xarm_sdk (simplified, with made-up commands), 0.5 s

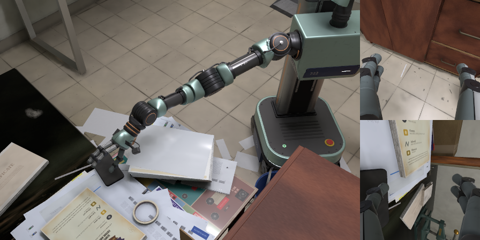R 511 -943 711, 56 -68 -47, 34 -33 88, 111, tips 0 -65 146, 12 63 147, -12 64 147. L 627 252 517, 77 -40 -50, -42 -91 8, 126, tips 0 75 145, 12 -74 147, -12 -74 147. Camera 1252 -683 1760, -66 2 -75, 6 100 -3
right.set_servo_cartesian([510.9, -943.4, 710.8, 118.1, 2.8, 41.3])
right.set_gripper_position(749)
right.move_thumb(0.0, -64.7, 145.6)
right.move_index(11.5, 63.4, 146.9)
right.move_middle(-11.5, 63.8, 147.0)
left.set_servo_cartesian([626.7, 251.8, 516.9, 170.8, -59.7, -16.6])
left.set_gripper_position(850)
left.move_thumb(0.0, 75.2, 145.4)
left.move_index(11.5, -74.1, 146.5)
left.move_middle(-11.5, -74.1, 146.5)

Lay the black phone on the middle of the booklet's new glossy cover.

right.set_servo_cartesian([427.9, -946.9, 689.6, 133.0, 7.9, 44.5])
right.set_gripper_position(551)
right.move_thumb(0.0, -52.4, 145.7)
right.move_index(11.5, 43.1, 146.9)
right.move_middle(-11.5, 43.6, 147.0)
left.set_servo_cartesian([626.8, 251.8, 516.8, 170.7, -59.7, -16.5])
